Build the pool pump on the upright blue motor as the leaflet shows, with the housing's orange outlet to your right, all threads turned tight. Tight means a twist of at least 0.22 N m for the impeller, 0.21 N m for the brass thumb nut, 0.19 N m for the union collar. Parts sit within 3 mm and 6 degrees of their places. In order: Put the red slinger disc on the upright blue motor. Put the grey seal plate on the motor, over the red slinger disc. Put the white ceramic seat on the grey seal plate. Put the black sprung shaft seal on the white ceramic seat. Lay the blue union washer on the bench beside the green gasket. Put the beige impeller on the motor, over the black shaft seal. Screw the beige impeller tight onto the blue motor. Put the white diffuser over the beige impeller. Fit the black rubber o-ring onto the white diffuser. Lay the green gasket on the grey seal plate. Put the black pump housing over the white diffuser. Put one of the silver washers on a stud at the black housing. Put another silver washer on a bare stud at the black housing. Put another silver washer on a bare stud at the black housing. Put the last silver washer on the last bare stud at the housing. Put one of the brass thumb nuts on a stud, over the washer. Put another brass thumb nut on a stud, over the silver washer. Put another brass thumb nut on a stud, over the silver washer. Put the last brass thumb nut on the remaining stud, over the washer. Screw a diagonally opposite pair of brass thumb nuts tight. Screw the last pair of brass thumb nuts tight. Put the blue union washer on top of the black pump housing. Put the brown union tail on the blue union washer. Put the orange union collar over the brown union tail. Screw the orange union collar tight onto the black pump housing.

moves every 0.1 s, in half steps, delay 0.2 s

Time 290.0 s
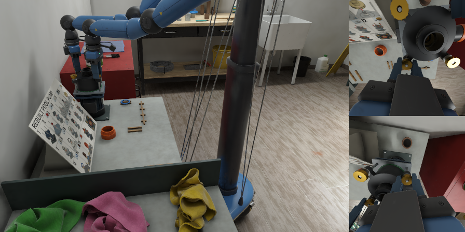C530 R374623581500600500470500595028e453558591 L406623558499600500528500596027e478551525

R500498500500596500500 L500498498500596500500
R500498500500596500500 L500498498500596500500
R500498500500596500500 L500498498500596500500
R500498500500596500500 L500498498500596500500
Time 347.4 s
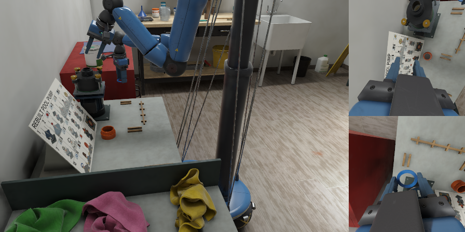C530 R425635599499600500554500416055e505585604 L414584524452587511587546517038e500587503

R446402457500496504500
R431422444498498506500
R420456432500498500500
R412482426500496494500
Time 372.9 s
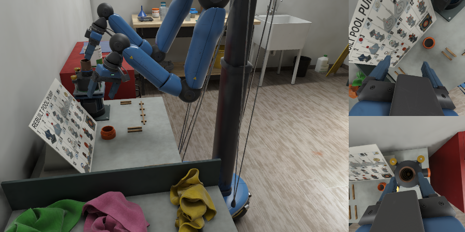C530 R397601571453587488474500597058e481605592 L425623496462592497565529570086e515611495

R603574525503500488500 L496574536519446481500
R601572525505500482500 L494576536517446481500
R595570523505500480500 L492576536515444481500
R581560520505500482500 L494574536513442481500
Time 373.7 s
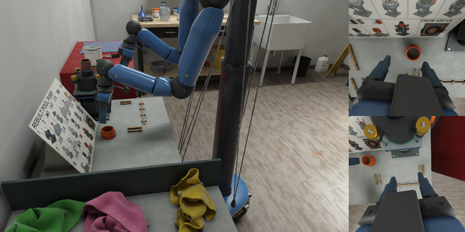C530 R434627580469595492474499597058e517613602 L422658513493600499486500599086e505609499

L497550516503470490500
L499532510502482494500
L500512504
L500500500
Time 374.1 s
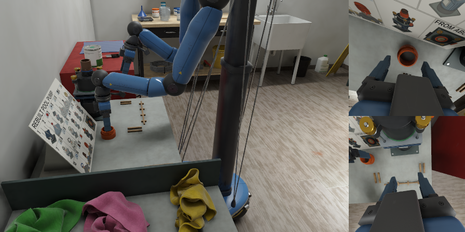C530 R434627580469595492474499597058e518613602 L421668516501600500466500594086e500607501

hold
hold
hold
hold
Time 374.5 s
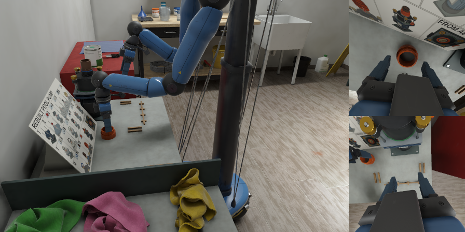C530 R434627580469595492474499597058e517613602 L421668516500600500466500594086e500607501

hold
hold
L498500502
hold
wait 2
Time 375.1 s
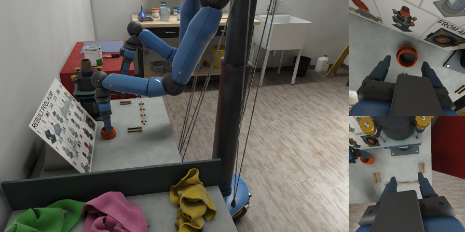C530 R434627580469595492474499597058e517613602 L421668516500600500466500594086e499607501

L500516500
L500534500
L500544500
L500546500
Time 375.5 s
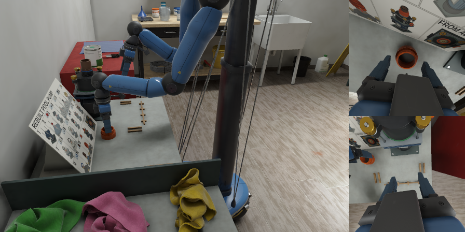C530 R434627580469595492474499597058e517613602 L421672516500600500466500594086e499606501

L500540500
L500530502
L500516502
hold
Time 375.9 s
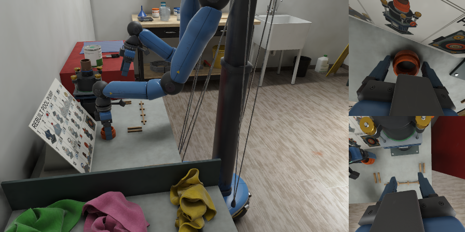C530 R434627580469595492474499597058e517613602 L421681516501600500466500594086e497606501

hold
L500498500500500502480
hold
hold
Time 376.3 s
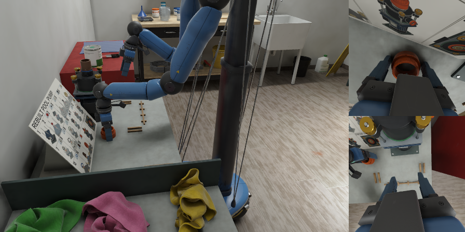C530 R434627580469595492474499597058e517613602 L421681516500600500466500594086e498606501

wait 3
L500500500500500500495
hold
hold
L500468500500488500500
L498434500500474500500
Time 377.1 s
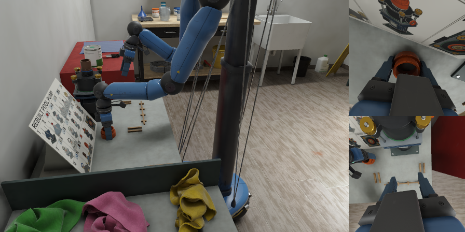C530 R434627580469595492474499597058e517613602 L421681516500600500466500594069e498606501

L498406504500460498500
L496390508500448498500
L493380514498442500500
L489378519500440500500
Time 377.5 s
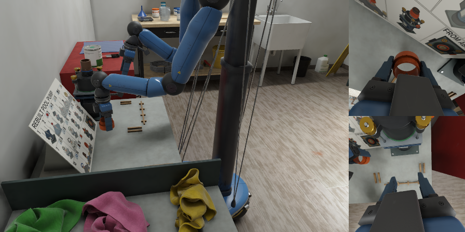C530 R434627580469595492474499597058e517613602 L420662517500600500440499580069e499606502

L481380527505440510500
L474386535509442522500
L468392544513444525500
L463396554517444523500
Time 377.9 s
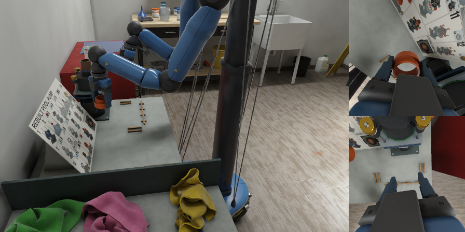C530 R434627580469595492474500597058e517613602 L416636523491600502412491546069e495605504

L457406568519444517500
L452416579521444511500
L448426585520442503500
L447432589520442497500
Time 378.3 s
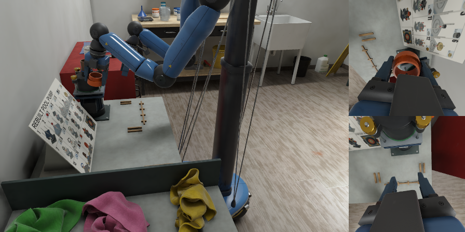C530 R434627580469595492474499597058e517613602 L407615537475597508403475503069e486599511

L447436593518442491500
L451444593513444485500
L456464584505454482500
L462484574499464478500
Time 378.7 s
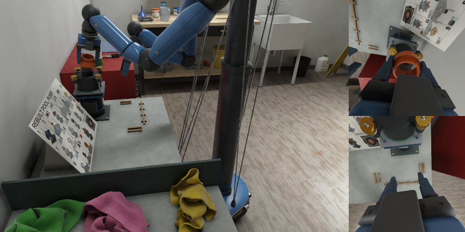C530 R434627580469595492474499597058e517613602 L395601557478597509411484458069e471583523

L475500551495476476500
L491514522491490476500
L500518502491498482500
L502512498495500490500
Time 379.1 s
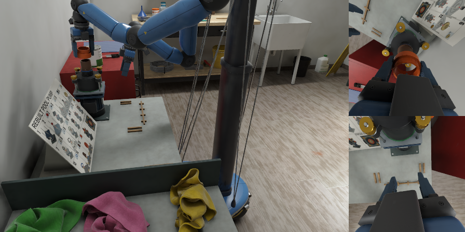C530 R434627580469595492474500597058e517613602 L390601569497600501418498442069e461564532

L502506498
L500504500
L500504500
L500502502
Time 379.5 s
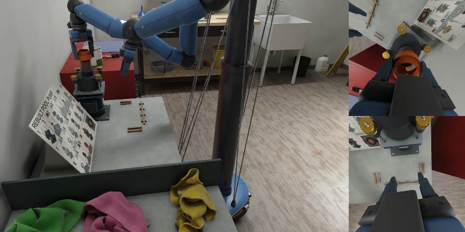C530 R434627580469595492474499597058e517613602 L390603569499600500418499442069e459561533

L500502500
hold
L500500500500500498500
hold
